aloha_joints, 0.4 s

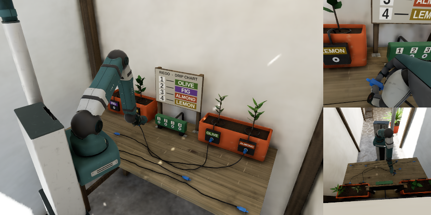R joints -32 53 119 -41 55, 505 318 65, 5 61 -79, 99 -16 -6, 4, tips 18 33 106, 18 58 108, 6 45 63. Torso joints 739. Base. Camera -192 -739 847, 58 67 -46, 75 -66 -1
[-0.553, 0.929, 2.085, -0.708, 0.954, 0.04, 0.018, 0.033, 0.106, 0.018, 0.058, 0.108, 0.006, 0.045, 0.063, 0.739, 0.000, 0.000, 0.000]

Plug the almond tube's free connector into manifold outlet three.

[-0.454, 0.784, 2.143, -0.525, 1.163, 0.00, 0.019, 0.045, 0.100, 0.020, 0.047, 0.102, 0.006, 0.045, 0.063, 0.739, 0.000, 0.000, 0.000]
